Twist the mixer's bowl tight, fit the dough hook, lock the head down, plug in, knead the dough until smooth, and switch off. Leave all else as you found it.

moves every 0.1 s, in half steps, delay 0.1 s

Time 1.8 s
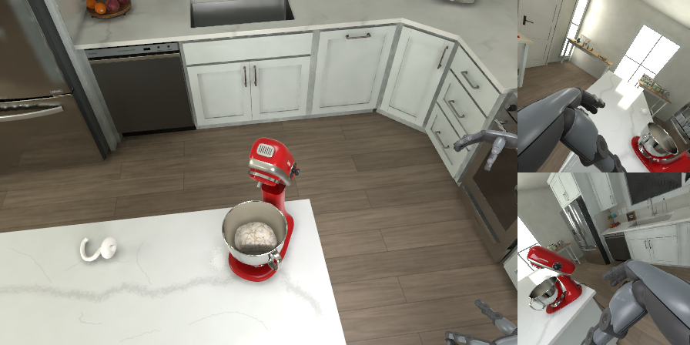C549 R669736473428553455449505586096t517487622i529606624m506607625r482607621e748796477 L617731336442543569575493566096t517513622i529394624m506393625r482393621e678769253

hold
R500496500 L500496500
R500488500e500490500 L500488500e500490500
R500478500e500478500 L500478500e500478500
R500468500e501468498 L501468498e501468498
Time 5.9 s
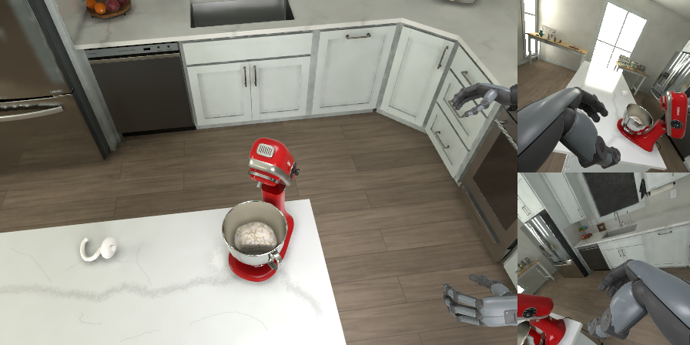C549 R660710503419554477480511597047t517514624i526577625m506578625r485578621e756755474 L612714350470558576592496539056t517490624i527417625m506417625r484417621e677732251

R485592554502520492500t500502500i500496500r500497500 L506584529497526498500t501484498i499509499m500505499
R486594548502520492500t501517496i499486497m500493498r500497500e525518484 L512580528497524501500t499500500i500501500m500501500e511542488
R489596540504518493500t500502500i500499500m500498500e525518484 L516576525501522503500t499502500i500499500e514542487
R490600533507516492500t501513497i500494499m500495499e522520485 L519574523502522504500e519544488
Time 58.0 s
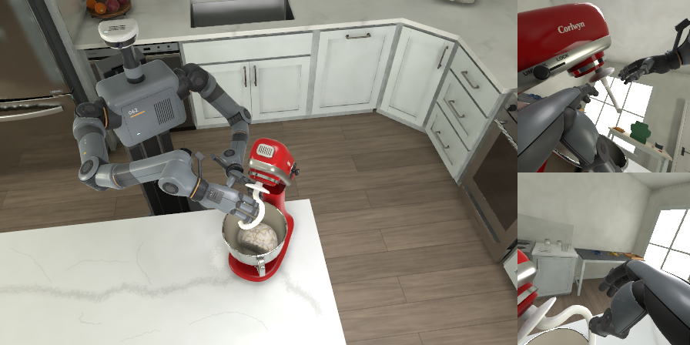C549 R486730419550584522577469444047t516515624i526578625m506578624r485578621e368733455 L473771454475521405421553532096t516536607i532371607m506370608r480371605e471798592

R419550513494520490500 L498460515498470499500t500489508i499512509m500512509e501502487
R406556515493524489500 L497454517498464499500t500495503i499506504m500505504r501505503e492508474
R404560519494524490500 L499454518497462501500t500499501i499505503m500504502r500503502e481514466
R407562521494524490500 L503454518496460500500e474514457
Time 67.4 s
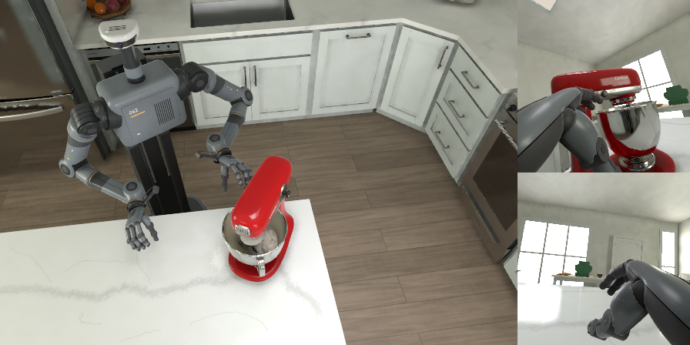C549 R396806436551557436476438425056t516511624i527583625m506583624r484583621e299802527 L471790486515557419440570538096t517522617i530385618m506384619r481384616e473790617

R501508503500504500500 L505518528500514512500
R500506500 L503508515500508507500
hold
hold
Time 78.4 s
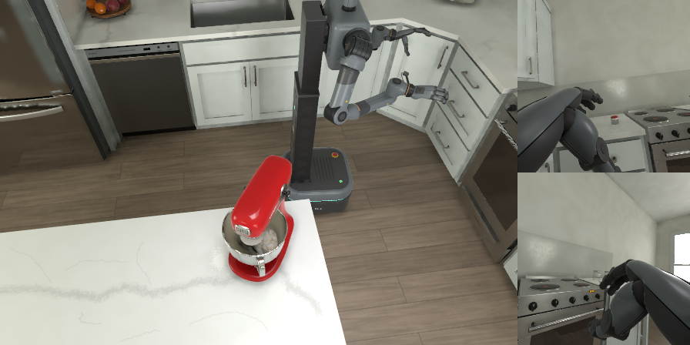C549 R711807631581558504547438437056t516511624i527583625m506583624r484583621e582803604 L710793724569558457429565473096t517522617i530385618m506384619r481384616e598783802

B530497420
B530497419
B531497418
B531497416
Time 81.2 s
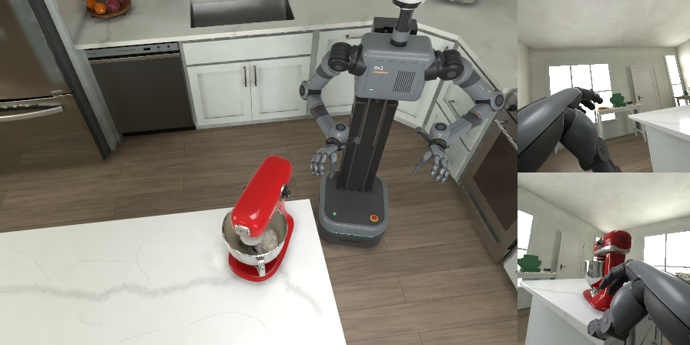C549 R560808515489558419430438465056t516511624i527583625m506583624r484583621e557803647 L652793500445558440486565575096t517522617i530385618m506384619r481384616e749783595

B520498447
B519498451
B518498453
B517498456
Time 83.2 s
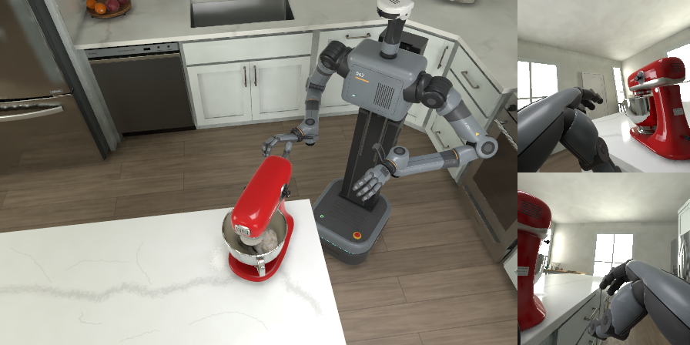C549 R510808538455558432421438499056t516511624i527583625m506583624r484583621e565803658 L587793484424558469520565573096t517522617i530385618m506384619r481384616e716783529

R456458456500472512500
R451452449501468514500
R448448447500468516500e413476480
R448446447500466516500
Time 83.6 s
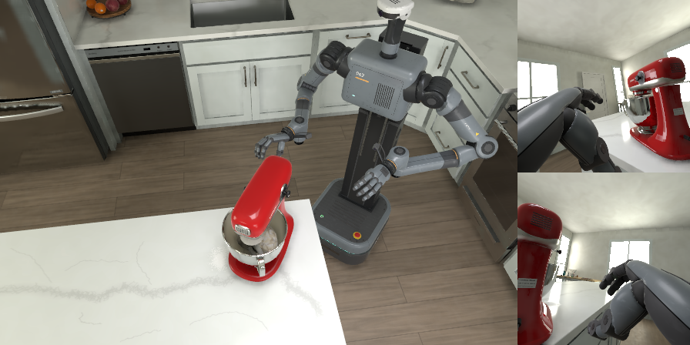C549 R502799529464555424428432485056t516511624i527583625m506583624r484583621e552801655 L587793484424558469520565573096t517522617i530385618m506384619r481384616e716783529

R449446445501466514500
R449446445501466514500
R448448447500466516500
R448448447500466516500
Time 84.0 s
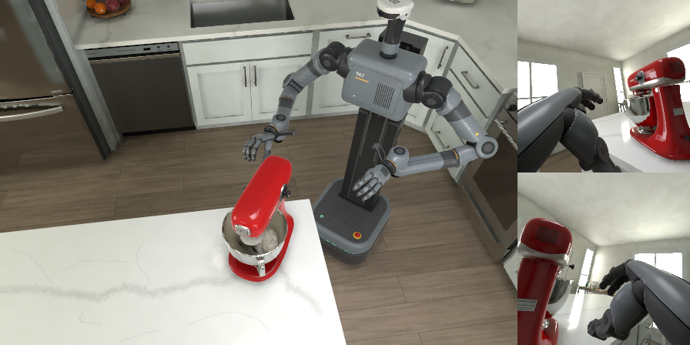C549 R491788517478551417442425468056t516511624i527583625m506583624r484583621e535795649 L587793484424558469520565573096t517522617i530385618m506384619r481384616e716783529

R449448445501468514500
R447448444501468514500
R449450448501468514500e470492409
R454454452499470513500e469482413
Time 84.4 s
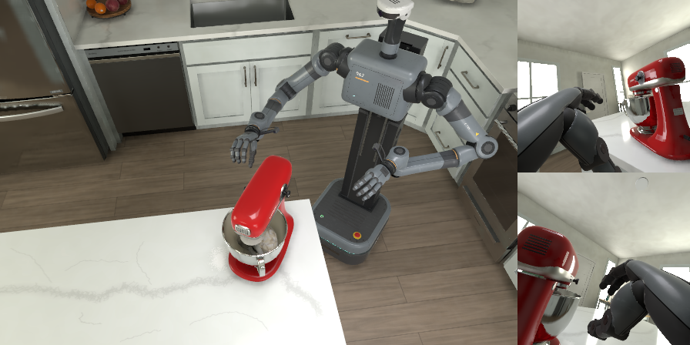C549 R481777505494550414461419456056t516511624i527583625m506583624r484583621e526793634 L587793484424558469520565573096t517522617i530385618m506384619r481384616e716783529

R463462460499476509500e471474430
R475472472500484507500
R486484488500492504500
R495494497
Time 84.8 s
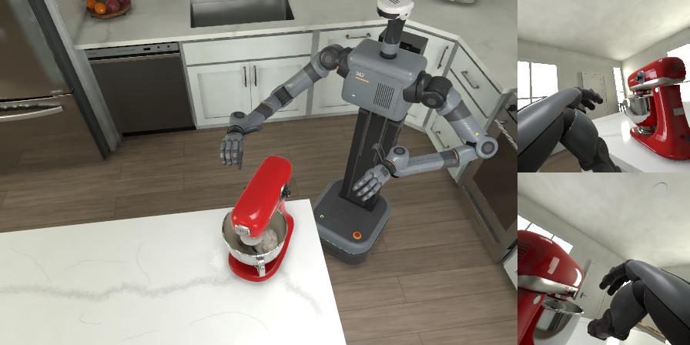C549 R473769496506550414476417450056t516511624i527583625m506583624r484583621e520789618 L587793484424558469520565573096t517522617i530385618m506384619r481384616e716783529

hold
hold
R525520484
R550540469
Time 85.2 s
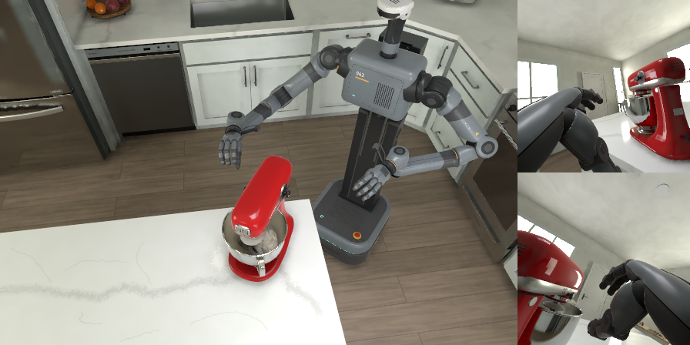C549 R472768495507550413477416450056t516511624i527583625m506583624r484583621e520788617 L587793484424558469520565573096t517522617i530385618m506384619r481384616e716783529

R564552456
R561548450
R534532448
R503514451
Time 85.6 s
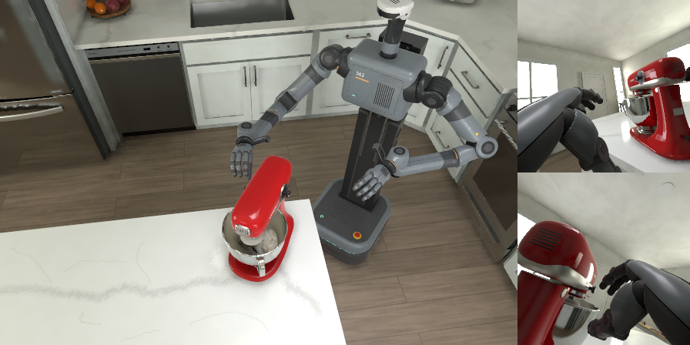C549 R484778487507550413476416450056t516511624i527583625m506583624r484583621e526794613 L587793484424558469520565573096t517522617i530385618m506384619r481384616e716783529

R488502461
R489500471
R490498478
R491498479
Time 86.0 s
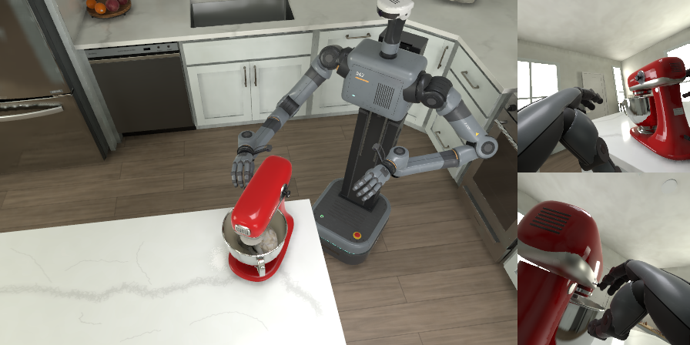C549 R484780478507550413477416450056t516511624i527582625m506583624r484583621e527793604 L587793484424558469520565573096t517522617i530385618m506384619r481384616e716783529

R489498475
R485502470i501507501
R486502471i501508500
R490500478i501508500
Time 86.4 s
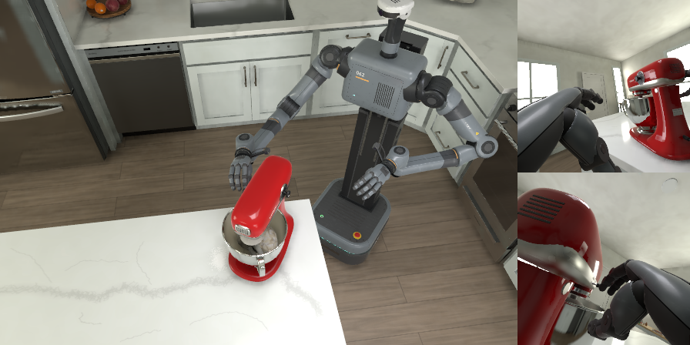C549 R482779474507549413477416450054t516511624i526579625m506583624r484583621e527791599 L587793485424558469520565573096t517522617i530385618m506384619r481384616e716783529

R495498485
R495496488i501506500
Ri500505500
hold
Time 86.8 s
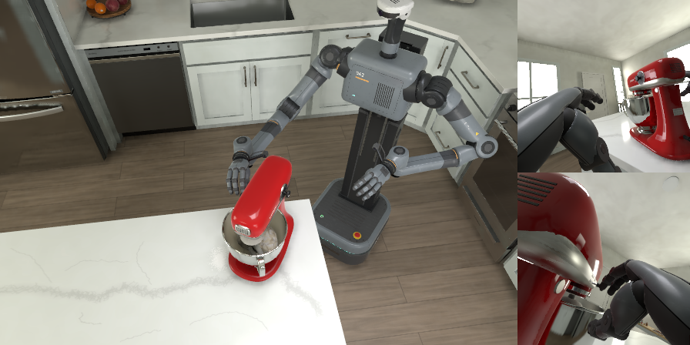C549 R480779470507549413477416450055t516510624i527581624m506583624r484583621e527789595 L587793485424557469520565573096t517522617i530385618m506384619r481384616e716783529

Ri501507500
hold
R497500501i501508501 L498500499t500498501i500501501m500502502r500503502
R490490525i501509501 L490494501t500492504i499507504m500508505r501508505
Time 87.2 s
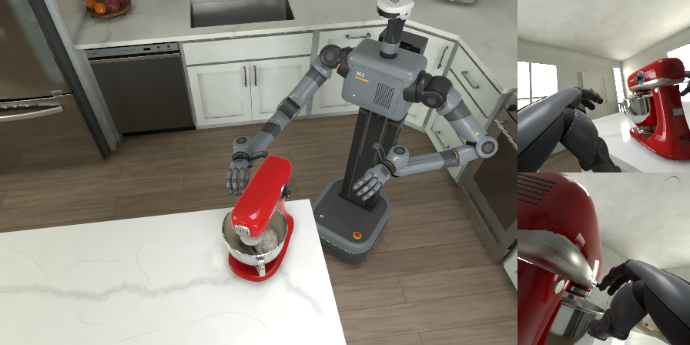C549 R480779470507549413477416451055t516510624i527580624m506583624r484583621e527789595 L587793485424558469520565573096t517522617i530385618m506384619r481384616e716783529

R481476554 L484486504501498498500t500489505i499510506m500512505r501512505
R476466581i500502500e476504574 L479478509501496498500t500489505i499511505m500513503r501512503
R479466596501502498500i500496500e478506587 L477478512502496501500t500494502i499511503m500512501r501511501
R491488599503512495500i500495499e491510603 L474476513502496501500t500493502i499510501m500511500r501512500
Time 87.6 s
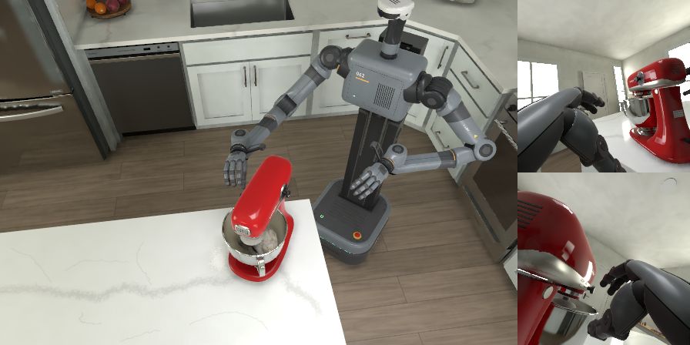C549 R477775480506550413477416450059t516510624i527589625m506583624r484583621e523789604 L584791485425558469519564574096t517512622i529394623m506395624r482396621e713785527

R511518589506520490500e505514611 L472474512t500493501i499510500m500512500r501513500
R533548563508526486500i500498500 L471472511501496498500t500495501i499512500m500512500r501512500
R546568536508530486500 L472474509503494499500t500497500i499513500m500511500r501506500
R550576522507530483500 L471472511503496499500t499493500i499506500m500505500r500505500
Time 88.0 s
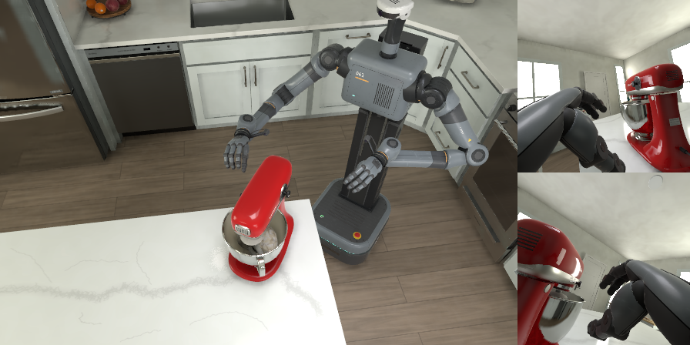C549 R478778499498553415464421451057t516510624i527584624m506583624r484583621e523791627 L578785488426559467517564575078t517504624i528408624m506410624r484411621e706789523

R548578521507530483500 L470472513503496499500t499488500i500505500m500504500r500504500
R546578524509532484500 L468472512501496498500t500488500i500502500
R545580526509534484500 L468472512501496498500t500496500i500505500m500503500e447514479
R546580524509534484500 L471472511503496499500t501482499i499512499m500506499e446512481
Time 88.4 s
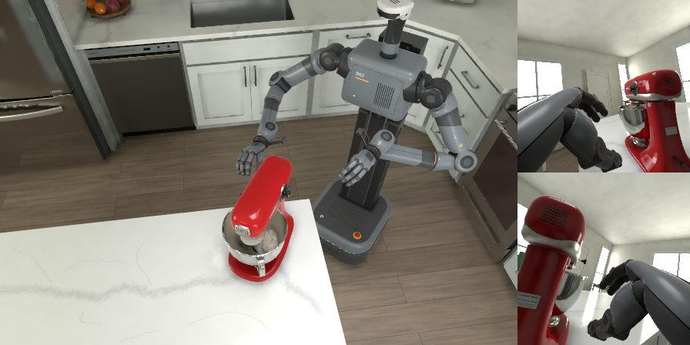C549 R488794504485559421445428457056t516510624i527583625m506583624r484583621e519784640 L571779490427560466515562577060t517494624i527417625m506417624r484416621e695793519

R547578522509532484500 L473474510503496499500t500497500i500499500m500499500e448514486
R547578522512532484500 L473476510502496501500i500496500m500498500e449512489
R546578524512534484500 L473476510502496501500
R546578524509534484500 L473476510501496498500t500503500
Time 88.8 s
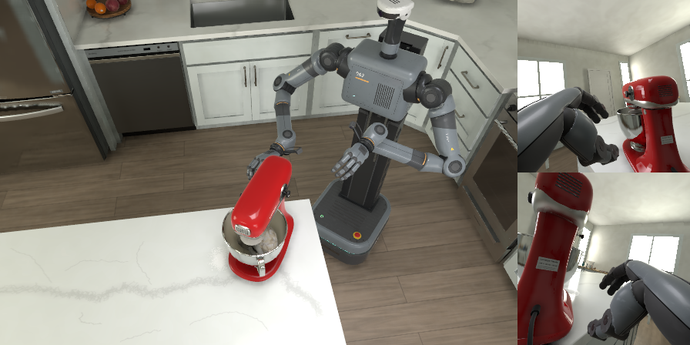C549 R498812510474567430427439468056t516510624i527583625m506583624r484583621e526791640 L565774492429560465513561578051t517486624i527419624m506418624r484417621e684796516

R545576521509532484500 L476478509501496498500
R544574520509530484500e554540478 L482484508
R542568519508530486500e548534477 L485486505502498501500
R534556517506524490500 L488488505
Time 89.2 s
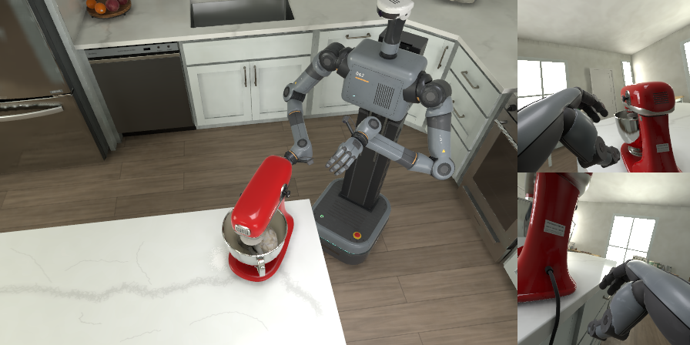C549 R507828515467575442415450483056t516510624i527583625m506583624r484583621e538801636 L560769494430561463511560579055t517489624i527417624m506417624r484417621e674798514

R524542511505516491500 L488488505
R512522507503508495500 L491492504
hold
L500500500500498500500
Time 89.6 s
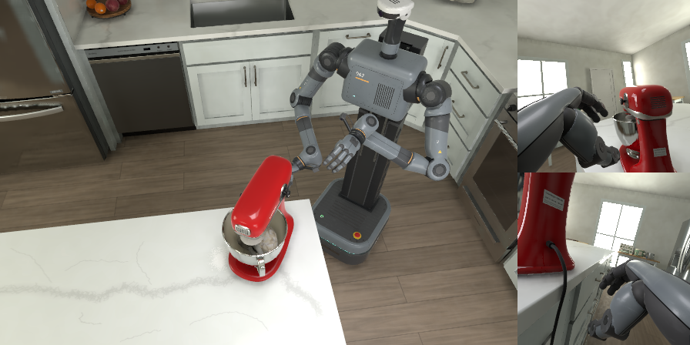C549 R513838518465579449410456493056t516510624i527583625m506583624r484583621e545805633 L558767495430561463511560579055t517489624i527417624m506417624r484417621e670798514

hold
L500500500500500500500
L500500500
R500504500 L500504500
R500512500e499512497 L502512501e502510497
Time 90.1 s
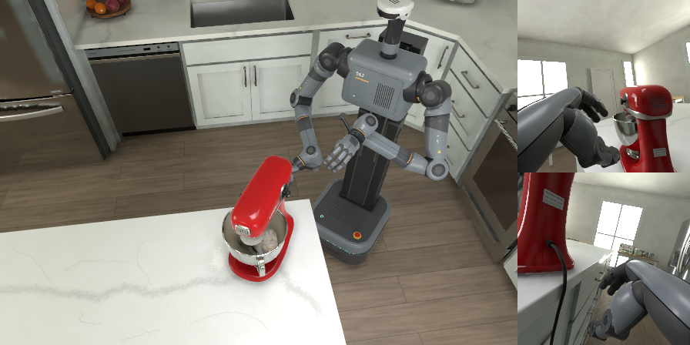C549 R513838518465579449410456493056t516510624i527583625m506583624r484583621e545805633 L557767495430561463510560579055t517489624i527417624m506417624r484417621e669798514

R500522500e499524497 L502522501e500520496
R500530500e501532498 L500528500e498530499
R498536499e501536498 L498536499e499536502
R500544500e501542498 L500544500e502542501
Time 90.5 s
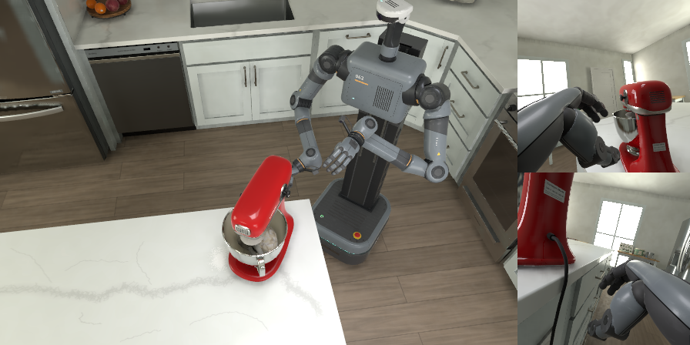C549 R513842518465579449410456493056t516510624i527583625m506583624r484583621e545810633 L558772495430561463510560579055t517489624i527417624m506417624r484417621e670802513

R500550500e502544497 L500552500e505546503
R500548500e502544497 L500550500e503544502
R500546500e501542498 L500546500e502542501
R500542500e499542497 L500542500e500542500
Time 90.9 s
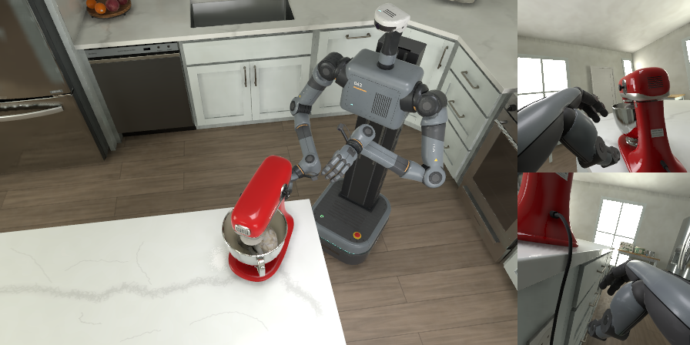C549 R513852518465579449410456493056t516510624i527583625m506583624r484583621e545819633 L558782495430561463510560579055t517489624i527417624m506417624r484417621e671811514

R502542501e499542497 L500542500e500542500
R500542500e501542498 L500542500e500542500
R500540500e501542498 L502538501e498542499
R500540500e499542497 L502540501e498542499
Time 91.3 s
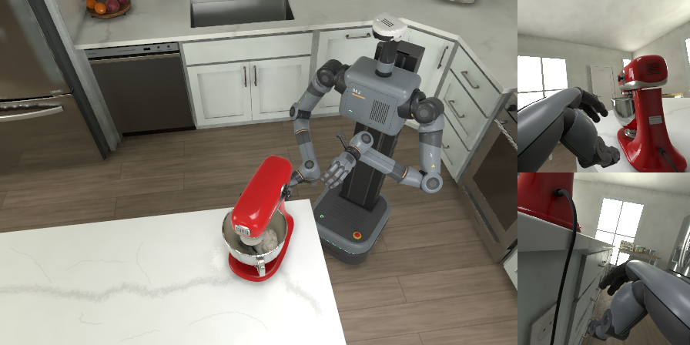C549 R513862518465579449410456493056t516510624i527583625m506583624r484583621e545828633 L558791495430561463510560579055t517489624i527417624m506417624r484417621e671820514

R500542500e499542497 L500542500e499544502
R500542500e501542498 L500542500e499542502
R500538500e501542498 L500540500e498540499
R502540501e501542498 L500542500e500542500
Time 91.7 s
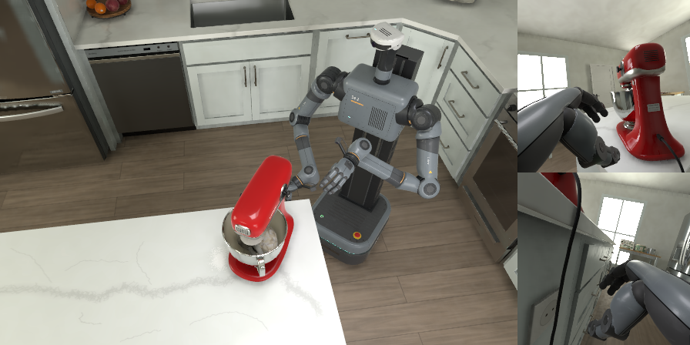C549 R513871518465579449410456493056t516510624i527583625m506583624r484583621e545837633 L558800495430561463510560579055t517489624i527417624m506417624r484417621e671829514

R502542501e499542497 L500542500e498542499
R500544500e499542497 L500542500e498542499
R498542499e501542498 L500542500e500542500
R500540500e501542498 L500540500e500542500
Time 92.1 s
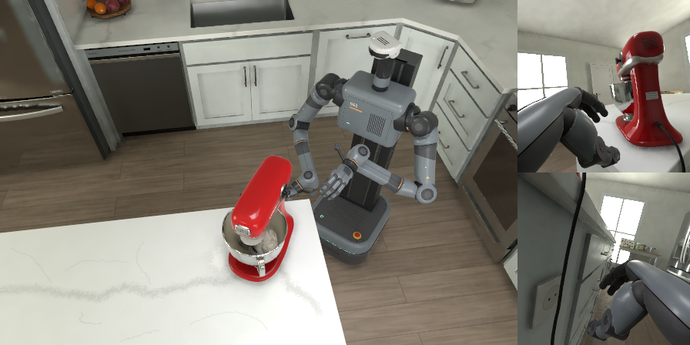C549 R513880518465579449410456493056t516510624i527583625m506583624r484583621e545846633 L558809495430561463510560579055t517489624i527417624m506417624r484417621e671838514

R502540501e500542500 L500540500e498542499
R500542500e498542499 L500540500e498542499
R500544500e501542498 L500544500e500542500
R500540500e501542498 L500542500e500542500
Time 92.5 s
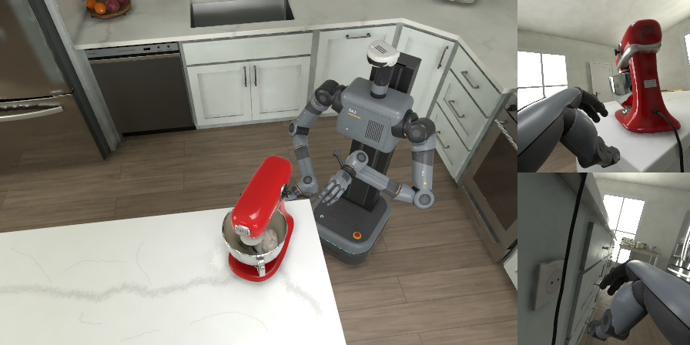C549 R513889518465579449410456493056t516510624i527583625m506583624r484583621e545855633 L558818495430561463510560579055t517489624i527417624m506417624r484417621e671848514

R500540500e501542498 L502542501e500542500
R500542500e498542499 L502540501e500542500
R500542500e498542499 L500540500e498542499
R500540500e500542500 L500542500e497542501
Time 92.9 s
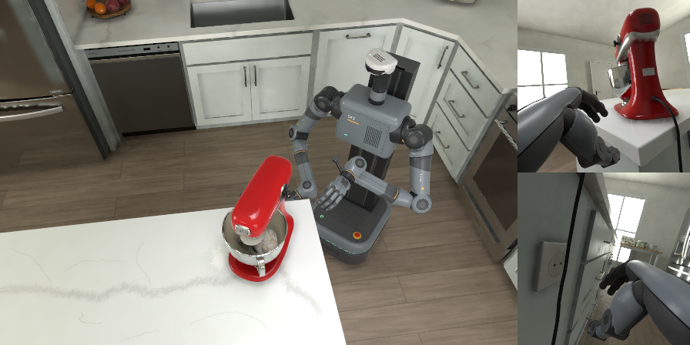C549 R513898518465579449410456493056t516510624i527583625m506583624r484583621e545864633 L558828495430561463510560579055t517489624i527417624m506417624r484417621e671857514

R500536500e500542500 L500538500e496542500
R500532500e500542500 L500532500e493540496
R499524502e498532499 L500522500e493530496
R499514502e500518500 L500514500e497518498
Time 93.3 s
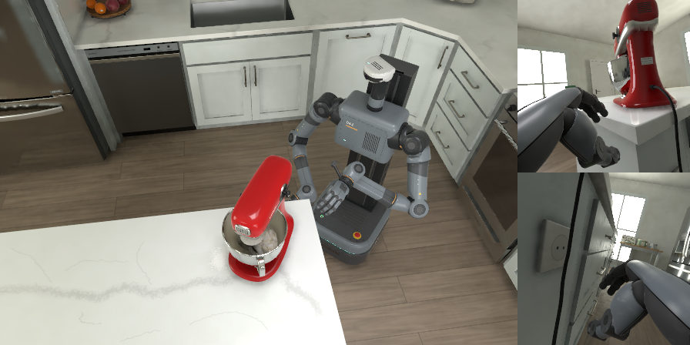C549 R513906518465579449410456493056t516510624i527583625m506583624r484583621e545873633 L558836495430561463510560579055t517489624i527417624m506417624r484417621e670866514

Re501506498
hold
hold
hold
L500502500
